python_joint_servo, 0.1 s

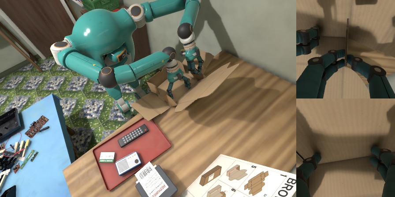R joints 112 11 -77 71 68 -84 -2, 523 158 841, 32 2 -95, 4 100 3, 100, tips 0 -59 145, 12 58 146, -12 58 146. L joints 86 87 -58 122 -111 75 157, 530 294 903, 45 5 -89, -10 100 0, 0, tips 0 9 145, 12 -6 146, -12 -5 146. Torso joints 403. Base. Camera 883 -214 1523, -53 25 -81, 60 78 -16
right.servo_j([1.961, 0.194, -1.344, 1.243, 1.193, -1.461, -0.032])
right.gripper.move(0.100)
right.move_thumb(0.000, -0.059, 0.145)
right.move_index(0.012, 0.058, 0.146)
right.move_middle(-0.012, 0.058, 0.146)
left.servo_j([1.496, 1.519, -1.017, 2.137, -1.930, 1.310, 2.734])
left.gripper.move(0.000)
left.move_thumb(0.000, 0.009, 0.145)
left.move_index(0.012, -0.006, 0.146)
left.move_middle(-0.012, -0.005, 0.146)
torso.move(0.403)
base.move(0.000, 0.000, 0.000)

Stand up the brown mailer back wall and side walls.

right.servo_j([1.945, 0.194, -1.352, 1.241, 1.186, -1.442, -0.031])
right.gripper.move(0.098)
right.move_thumb(0.000, -0.056, 0.146)
right.move_index(0.012, 0.059, 0.147)
right.move_middle(-0.012, 0.058, 0.147)
left.servo_j([1.438, 1.578, -1.010, 2.265, -2.056, 1.255, 2.848])
left.move_thumb(0.000, -0.014, 0.132)
left.move_index(0.012, 0.011, 0.137)
left.move_middle(-0.012, 0.015, 0.136)
